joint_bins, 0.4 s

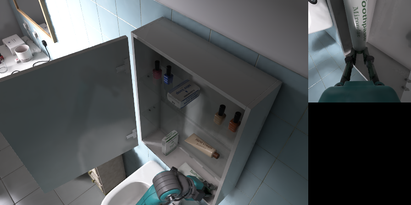R joints 25 62 88 3 -104 67, 1041 -341 1255, 68 -28 -68, 72 9 68, 18. Camera 607 -542 2203, 45 51 -73, 74 -67 -1

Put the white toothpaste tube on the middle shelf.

129 113 188 131 106 131 33
